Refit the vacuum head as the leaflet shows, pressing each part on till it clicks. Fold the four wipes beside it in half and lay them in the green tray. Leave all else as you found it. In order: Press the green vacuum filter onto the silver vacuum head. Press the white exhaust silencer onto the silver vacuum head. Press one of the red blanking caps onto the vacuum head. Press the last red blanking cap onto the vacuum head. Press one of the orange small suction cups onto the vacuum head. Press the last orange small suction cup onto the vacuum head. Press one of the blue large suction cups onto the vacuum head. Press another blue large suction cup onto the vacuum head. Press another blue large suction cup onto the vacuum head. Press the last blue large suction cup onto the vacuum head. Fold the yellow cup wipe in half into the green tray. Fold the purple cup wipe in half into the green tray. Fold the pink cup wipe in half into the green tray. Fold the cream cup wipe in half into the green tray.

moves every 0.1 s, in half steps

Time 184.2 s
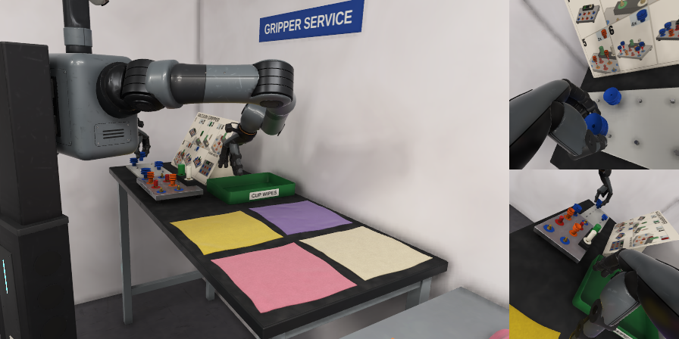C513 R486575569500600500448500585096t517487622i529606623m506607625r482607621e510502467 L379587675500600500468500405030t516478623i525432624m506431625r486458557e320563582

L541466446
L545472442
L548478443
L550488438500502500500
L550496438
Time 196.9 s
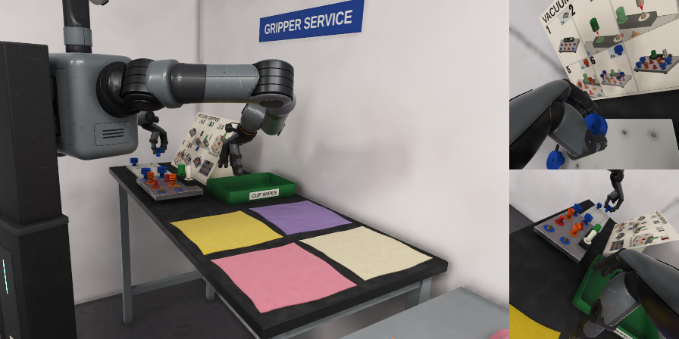C513 R486575569500600500448500585096t517487622i529606623m506607625r482607621e510502467 L398582676500600500457500410030t516478623i525432625m506431624r487458557e330561591

L523482425
L523492422500504500500
L522498421500504500500
L522500421497504500500
L522500421497504500500
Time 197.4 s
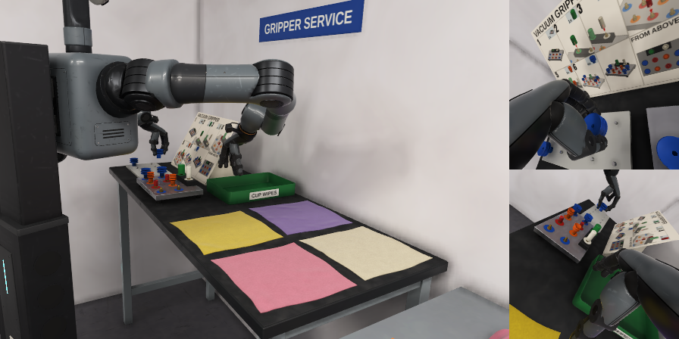C513 R486575569500600500448500585096t517487622i529606623m506607625r482607621e510502467 L404580655500600500454500411031t516478623i525432625m506431624r487458557e327566582

L523502422498504501500t505465488i499517495m500516494r500499499e486512475
L523502422498504501500
L520500422498504501500
L522500421500504500500
L522500421500504500500
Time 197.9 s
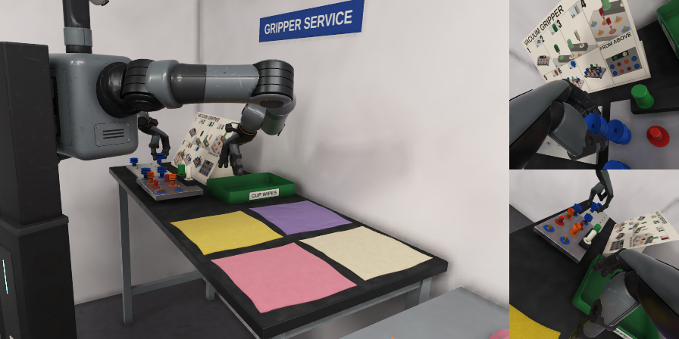C513 R486575569500600500448500585096t517487622i529606623m506607625r482607621e510502467 L409580636500600501451501413031t517478623i525431625m506431625r486457556e324569575

L523500422
L523500422497504500500
L521500424
L520500422498504501500
L522500421500504500500
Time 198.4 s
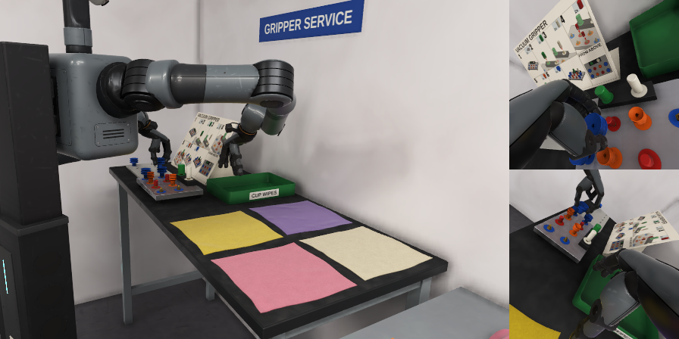C513 R486575569500600500448500585096t517487622i529606623m506607625r482607621e510502467 L415580612500600500448500414031t517478623i525431625m506431625r486457556e324572568

L523500422500504500500
L523502422
L523502422498504501500
L522500421
L520504425499504498500e511506491
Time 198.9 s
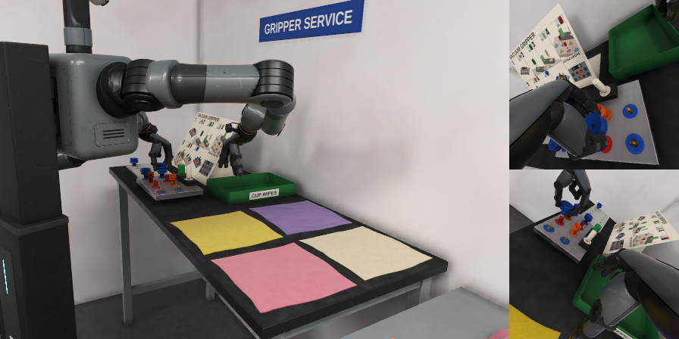C513 R486575569500600500448500585096t517487622i529606623m506607625r482607621e510502467 L420580591500600500446500416031t517478623i525431625m506431625r486457556e327575564

L516518442e501502489
L510532462498502501500
L504534480
L500530494
L500516500
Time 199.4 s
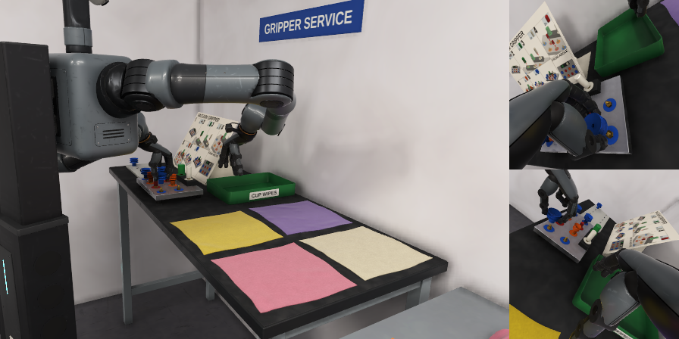C513 R486575569500600500448500585096t517487622i529606623m506607625r482607621e510502467 L422588583500600500445500416031t517478623i525431625m506431625r486457556e325575561

hold
hold
L500504500
L500506500500500497500
L498506501
L498506501
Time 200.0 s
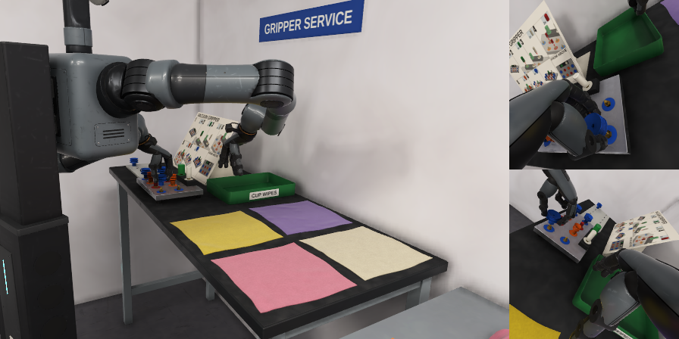C513 R486575569500600500448500585096t517487622i529606623m506607625r482607621e510502467 L422589583501600500445500417031t517478623i525431625m506431625r486457556e324575560

L498506501
L500506500
L500506500
L500508500
L500508500
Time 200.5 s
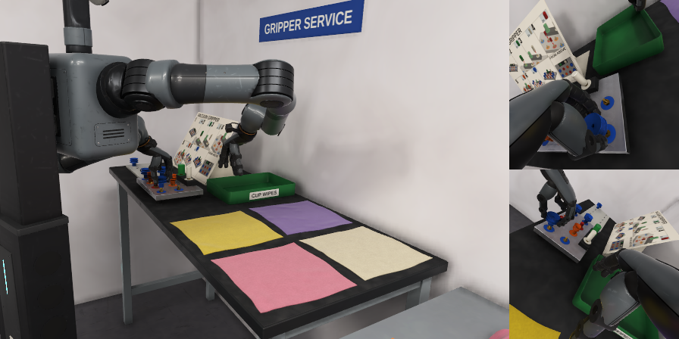C513 R486575569500600500448500585096t517487622i529606623m506607625r482607621e510502467 L422590584501600500445500417031t517478623i525431625m506431625r486457556e323574560

L500506500
L500506500
L500508500
L500508500
L500508500
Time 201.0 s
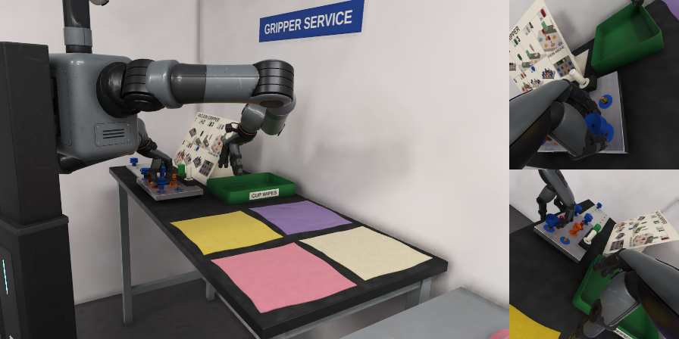C513 R486575569500600500448500585096t517487622i529606623m506607625r482607621e510502467 L422593584501600500445500416031t517478623i525431625m506431625r486457556e322574559

L500506500
L500506500t506465488m500516493
L500508500
L500510500
L500514500
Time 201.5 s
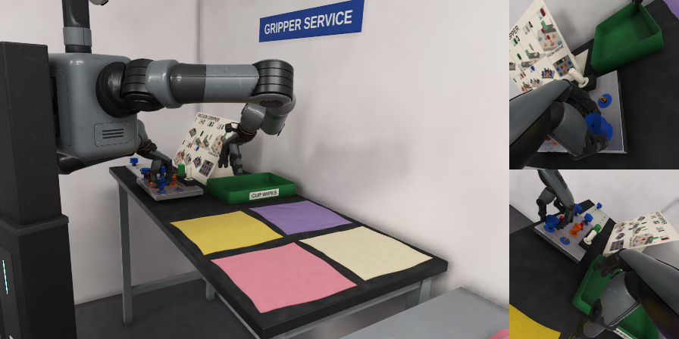C513 R486575569500600500448500585096t517487622i529606623m506607625r482607621e510502467 L422594584502600500445501417031t517478623i525431625m506431624r486457556e322574559

L500516500500500500500
L500518500
L500520500
L500520500
Lt503465488i499518494
hold
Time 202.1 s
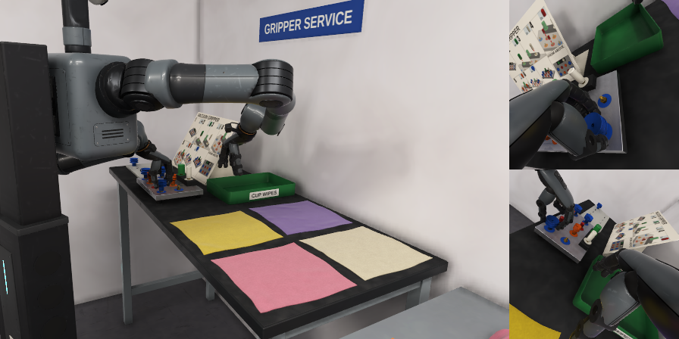C513 R485575569500600500448500585096t517487622i529606623m506607625r482607621e510502467 L422594583502600500445502416031t517478623i525431625m506431624r486457556e321574559

hold
L500516500
L500512500
L501508502
L501504502
L500500500
L500498500
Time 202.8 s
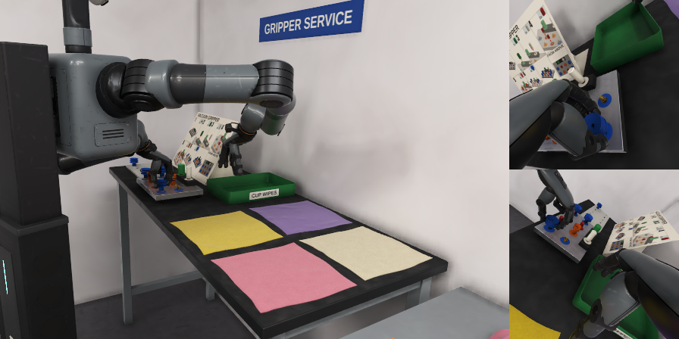C513 R486575569500600500448500585096t517487622i529606623m506607625r482607621e510502467 L422594584501600500445501416031t517478623i526431625m506431624r486457556e322574559

hold
L502498499
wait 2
L502500499t501482496i499510498m500509498
L502502499t501500500i500500501m500501500
Lt500501500i500499500m500499500
Lt500501500i500499500m500499500
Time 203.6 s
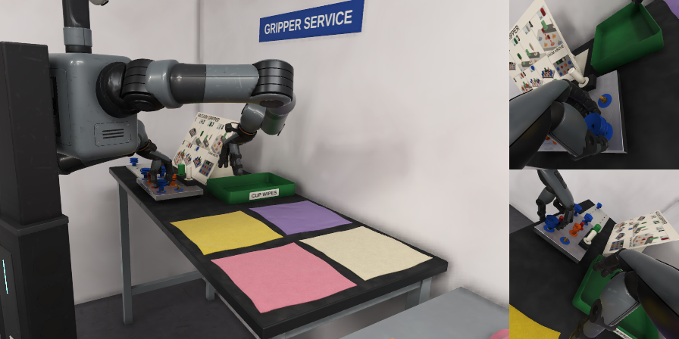C513 R486575569500600500448500585096t517487622i529606623m506607625r482607621e510502467 L422594584502600500445501416035t517480623i526430625m506429625r486457556e322574559

Lt500501499i500498499m500498499
L500502500t500502500i500497500m500498500
Lt500507500i501492500m500491500r500502504
Lt500509500i501490500m500488500r500503506
Lt500506500m500492500r500502508
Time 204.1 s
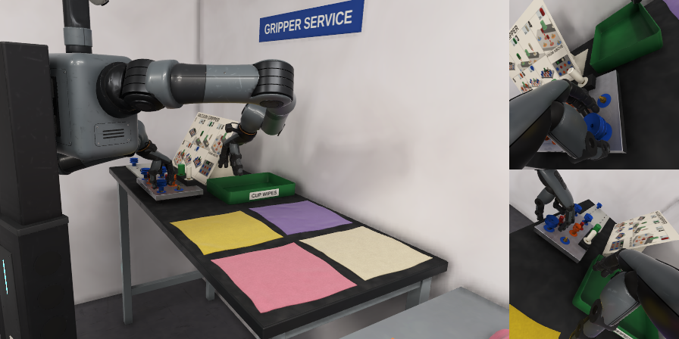C513 R486575569500600500448500585096t517487622i529606623m506607625r482607621e510502467 L422594583502600500445501417052t517488623i527420625m506418624r487460561e322574559

L500498500m500498500
L500488500r500500504
L500474500r500500503
L500454503e516502515
L497442508e523502520
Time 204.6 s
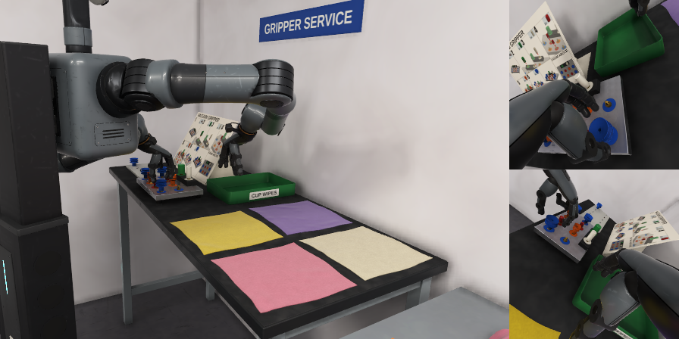C513 R486575569500600500448500585096t517487622i529606623m506607625r482607621e510502467 L422587584502600500445501417054t517489623i527418625m506418625r487460567e324574560

L486452530500498500500e510500518
L475472551500496500500
L465488564500494500500
L461496571500494500500
L459500575500494500500
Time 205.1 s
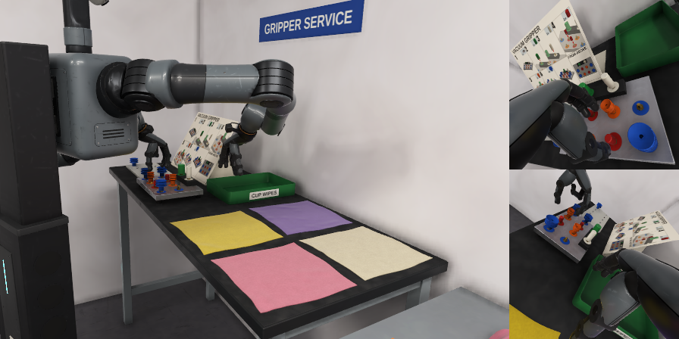C513 R486575569500600500448500585096t517487622i529606623m506607625r482607621e510502467 L414581599502600500448501414054t517489623i527418625m506418625r487460567e321573563

L459500575500492500500
L460500574501492502500
L462500572501492502500
L460500574501492502500e484486512
L460500574500494500500e483486514
